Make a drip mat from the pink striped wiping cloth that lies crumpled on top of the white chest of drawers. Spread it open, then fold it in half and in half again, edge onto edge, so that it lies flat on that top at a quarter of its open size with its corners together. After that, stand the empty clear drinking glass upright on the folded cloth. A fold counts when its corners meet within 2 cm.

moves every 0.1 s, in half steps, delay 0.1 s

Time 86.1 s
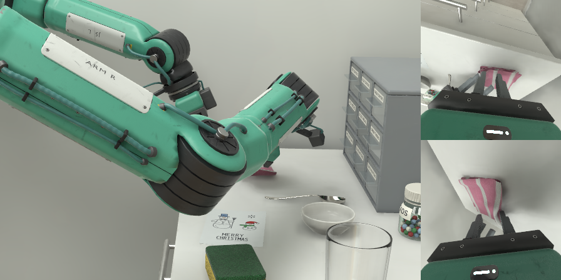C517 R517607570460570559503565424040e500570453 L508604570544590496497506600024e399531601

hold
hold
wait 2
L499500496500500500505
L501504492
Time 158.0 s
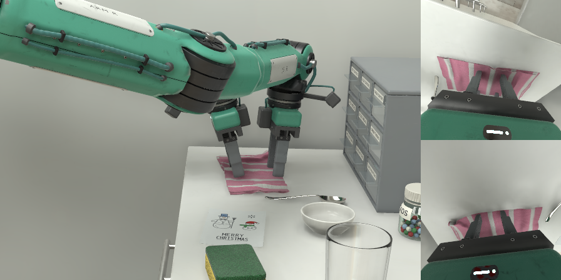C517 R537613572491600499510500400044e498549491 L520612570526596503490500600044e415538577

R496500500500500500500
R494494499
R494494499500500500500
R494496499
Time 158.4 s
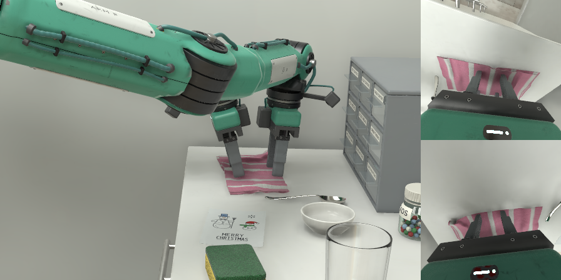C517 R536612572491600500510500400044e498549490 L520612570526597502490500600044e415538578

R496504498
R498510500502500500500
R498508500
hold
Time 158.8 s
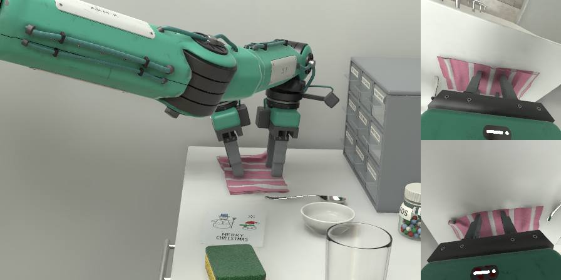C517 R536613572491600501510502400044e498549490 L519612570526597503490500600044e415538578

hold
R500508498500500500490 L494510499500500500490
R500508498500500500490 L492510499500500500490
R498508498500500500490 L494510499500500502490
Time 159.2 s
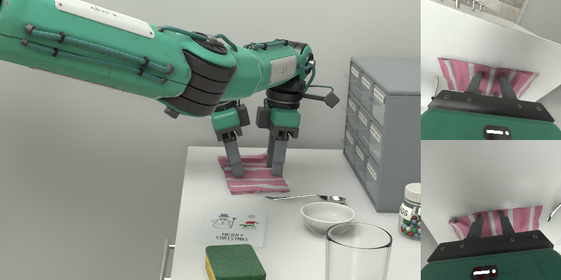C517 R536613572491600501510501400035e498549490 L519612569526596503490500600035e414538578

R496508500500500500490 L498510502500500502490
R496508498500500500490 L498508502500500502490
R496508498500500500490 L496508501500500500490
R498508498498500500491 L496508500500500500490
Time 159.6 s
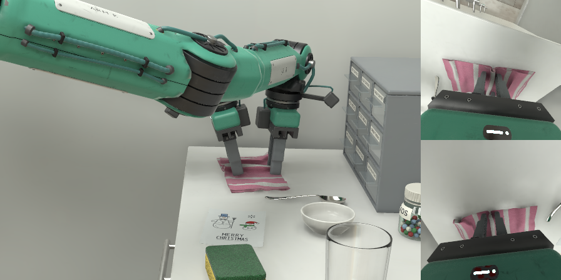C517 R536613572492600501510502401015e498549489 L519612570526597502490500600015e415538577

R498508500498500500492 L496510501500500500493
R498508500500500500495 L496510501500500502493
hold
hold
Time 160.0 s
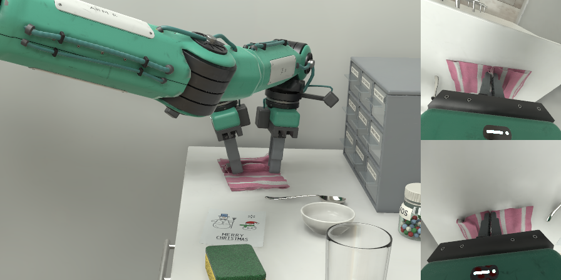C517 R536613573492600500510501401004e498549490 L520612570526597502490500600006e415538577

R498492502500502502500 L496494503502502500500
R495474505502504500500 L495476509502504500500
R495448511504506500500 L492450515504506499490
R492428513506508501500 L490430517506506499500
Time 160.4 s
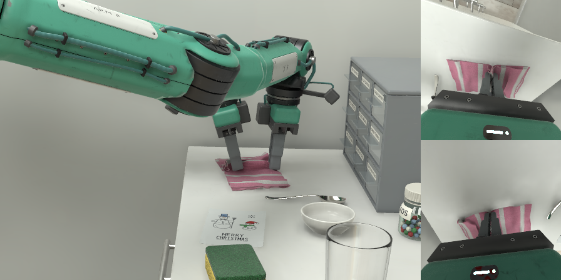C517 R536610574491600502508502400004e499549489 L520609571526597503492499600004e414537579

R492422517506508501500e505464505 L489424521506508499500
R493428521508508499500 L491428525506508499500
R494432532512508500500 L490432535512508498500
R491440541518506502500 L488440545518506498500
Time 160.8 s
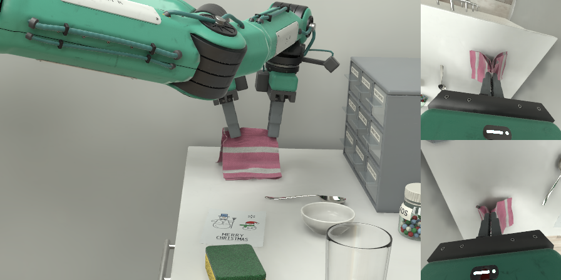C517 R535594578491599508502508400004e501543488 L518593576527596507498493600004e412528585

R487452555524502503500 L485454557525504497500
R486468561526500501500 L482468562527502495500
R487480553522500501500 L486478551523500497500
R492486535516500500500 L490486535516500498500
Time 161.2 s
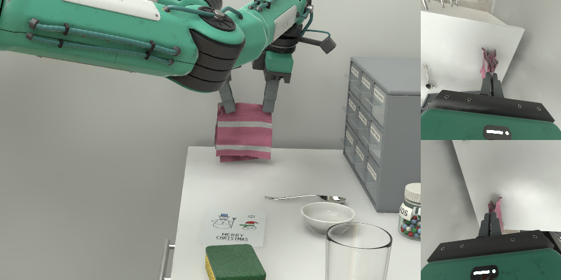C517 R533585590489596524500524403004e500540491 L516585588530593523500476597004e408519591

R496494516 L494492515
R498498504504500499500
hold
hold
